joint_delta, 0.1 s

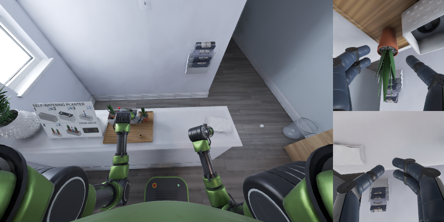R joints -14 -17 126 -46 -91 -73, 446 -227 170, 50 0 -87, 0 100 0, 13, tips 0 -16 145, 12 15 146, -12 15 146. L joints 3 -3 109 -13 -59 -122, 566 220 146, 37 -33 -87, 66 75 0, 60, tips 0 39 145, 12 -39 147, -12 -38 147. Torso joints 816. Base. Head 0 56. Camera 103 0 910, 56 0 -83, 0 -100 0

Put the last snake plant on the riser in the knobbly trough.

R500501499500500500501t500499500i500500500m500500500 L477519440474539539509t500505500i500496500m500496500 B500500500 E500500
